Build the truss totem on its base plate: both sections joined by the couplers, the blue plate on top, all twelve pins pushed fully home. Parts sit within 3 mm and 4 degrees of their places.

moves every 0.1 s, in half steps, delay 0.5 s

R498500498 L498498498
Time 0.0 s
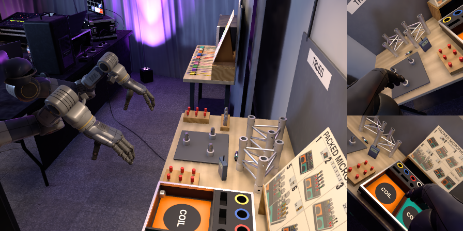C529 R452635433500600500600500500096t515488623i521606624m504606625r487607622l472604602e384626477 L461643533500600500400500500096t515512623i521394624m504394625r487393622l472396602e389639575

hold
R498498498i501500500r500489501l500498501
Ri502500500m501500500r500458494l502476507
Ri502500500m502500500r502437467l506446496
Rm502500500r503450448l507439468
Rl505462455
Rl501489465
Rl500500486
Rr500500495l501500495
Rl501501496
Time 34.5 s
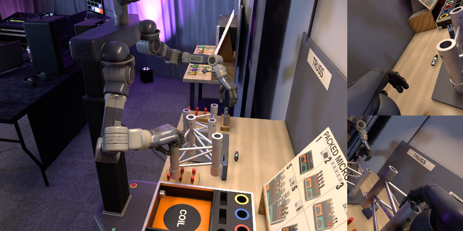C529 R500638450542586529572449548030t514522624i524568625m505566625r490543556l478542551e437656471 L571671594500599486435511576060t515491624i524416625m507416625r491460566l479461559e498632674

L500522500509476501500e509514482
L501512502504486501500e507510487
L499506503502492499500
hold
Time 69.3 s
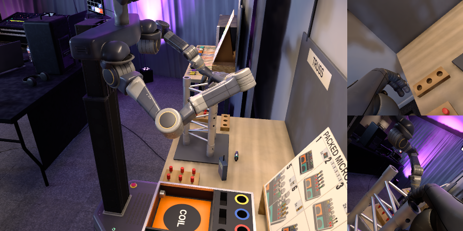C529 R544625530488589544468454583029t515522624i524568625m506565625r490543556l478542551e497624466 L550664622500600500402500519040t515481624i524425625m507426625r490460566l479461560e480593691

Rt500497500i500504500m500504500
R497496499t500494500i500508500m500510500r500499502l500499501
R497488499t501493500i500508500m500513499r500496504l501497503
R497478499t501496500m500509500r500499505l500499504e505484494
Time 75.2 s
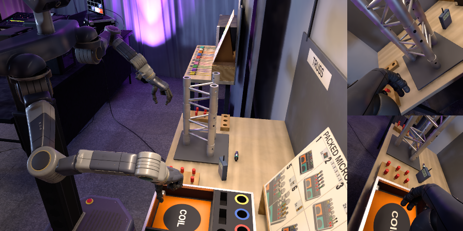C529 R494674433500600500548500588050t515514624i524579625m506579625r490541566l479539559e409629417 L484664587500600500402500518040t515481624i524425625m507426625r490460566l479461560e414593655

B508454500
B509449500
B510445500
B510441500
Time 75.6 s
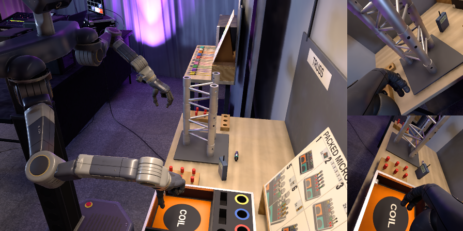C529 R494674423500600500548500587050t515514624i524579625m506579625r490541566l479539559e409629406 L484664577500600500402500518040t515481624i524425625m507426625r490460566l479461560e414593644

B511437500
B511434500
B511432499
B512431499
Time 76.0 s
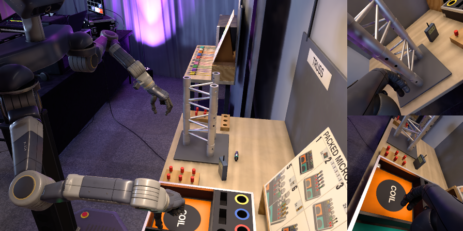C529 R494674400500600500548500588050t515514624i524579625m506579625r490541566l479539559e408629384 L484664554500600500402500518040t515481624i524425625m507426625r490460566l479461560e413593622

B512430500
B512431500
B512432500
B512434500
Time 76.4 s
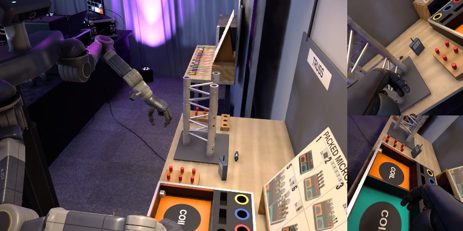C529 R492674367500600500549500587050t515514624i524579625m506579625r490541566l479539559e407629355 L483664521500600500402500518040t515481624i524425625m507426625r490460566l479461560e413593593

B511436500
B510440500
B509445500
B509450500
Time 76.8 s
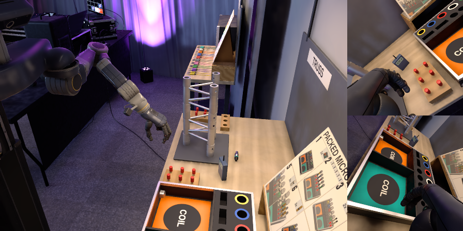C529 R492674339500600500549500587050t515514624i524579625m506579625r490541566l479539559e407629324 L482664493500600500402500518040t515481624i524425625m507426625r490460566l479461560e412593562

B508454500
B507460500
B506467500
B505474500
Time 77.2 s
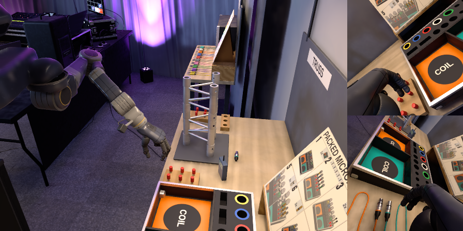C529 R491674312500600501549500587050t515514624i524579625m506579625r490541566l479539559e406629297 L482664466500600500402500518040t515481624i524425625m507426625r490460566l479461560e411593535

B503481500
R497496505498500501500 B502488500
hold
hold
